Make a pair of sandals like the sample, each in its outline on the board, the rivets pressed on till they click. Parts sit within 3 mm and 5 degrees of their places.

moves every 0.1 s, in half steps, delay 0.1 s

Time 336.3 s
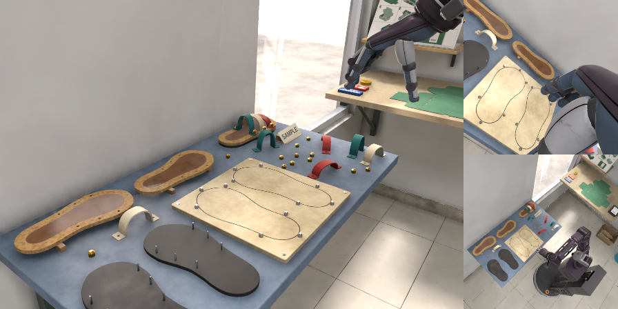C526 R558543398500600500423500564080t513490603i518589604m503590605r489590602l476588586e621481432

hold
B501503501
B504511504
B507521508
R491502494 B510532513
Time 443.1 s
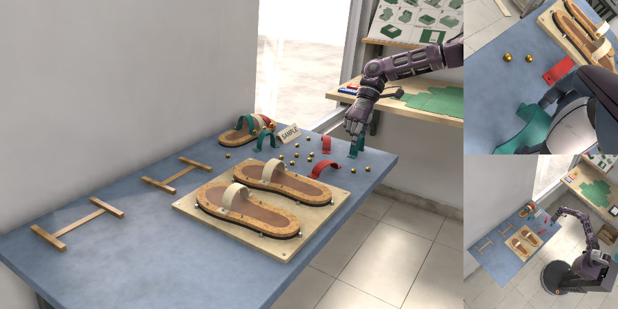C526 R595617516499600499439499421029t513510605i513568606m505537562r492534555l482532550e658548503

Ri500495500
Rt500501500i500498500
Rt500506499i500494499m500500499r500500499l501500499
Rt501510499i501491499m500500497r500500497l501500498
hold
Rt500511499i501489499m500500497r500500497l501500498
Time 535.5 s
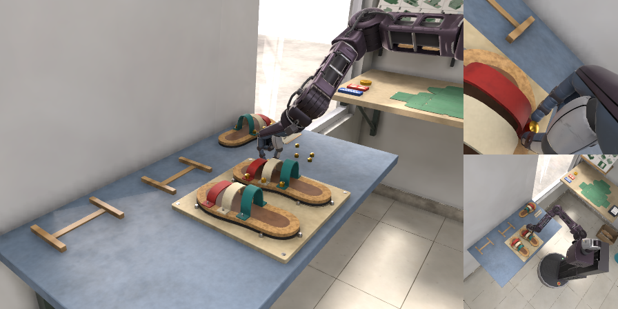C526 R526616483499600502420498561007t513524604i514551606m506537558r492534551l482534546e588538509

R504488498498500498500m500499503r500499502l500499502
R504480498r500499503
R502482498m500500502l500499502
Rm500500502r500500502
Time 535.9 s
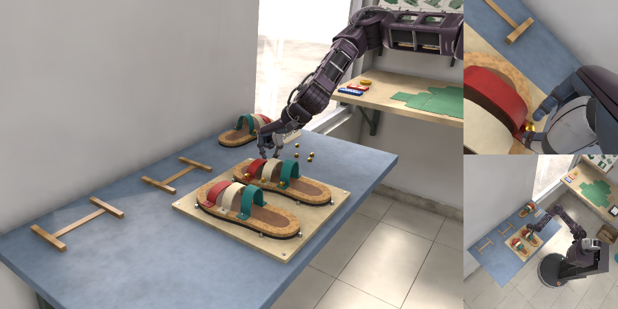C526 R527614483499600501420499560006t513526604i513553606m506536560r492533553l482533548e588537510

hold
Rt500505500i501494500l501500501
hold
Ri501494500
Rt500504500i501494500
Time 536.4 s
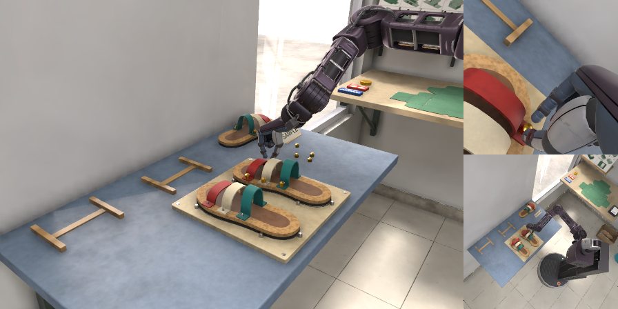C526 R527613483499600500420499561001t513529604i513549606m506536562r492534555l482532550e588537510

Rt500504500i501495499
Rt500504500i500496499
R502500498t500504500
R502504498t500504499i500496499
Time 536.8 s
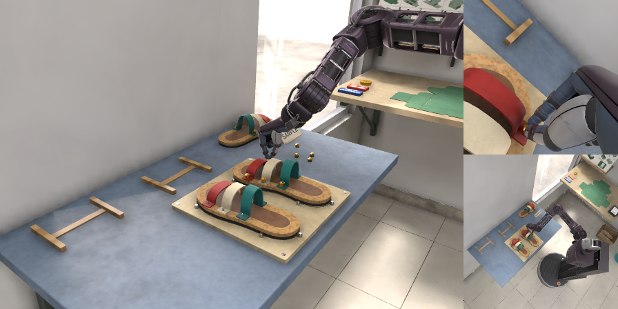C526 R527614483499600500420499561000t513533605i514544605m506536562r492534555l483532550e588537510

R502508498t502515494i503484494m500500498r500501499l500501499
R502516498t504526486i506473485m500500497r500500497l500500498
R502522498t505533480i508467477
R502530498t505531482i507470480m500500497l500500498
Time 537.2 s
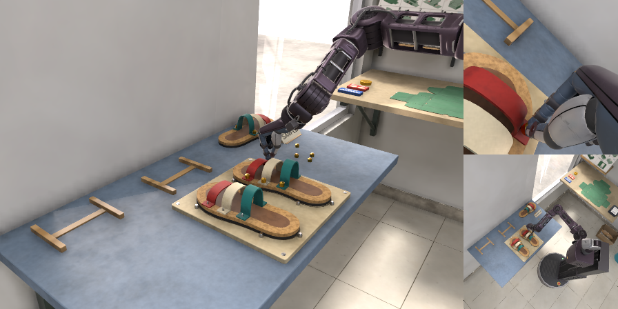C526 R526614483499600501420498561000t512535604i514541605m506536560r492534553l482533549e588538510

R502536498t504525487i506474485m500500497r500500498l501500498
R502536498t503520491i504480489r500500498
Rt502514494i503485493m500501498l500500498
Rt502508497i502491496m500501499r499501499l500501499
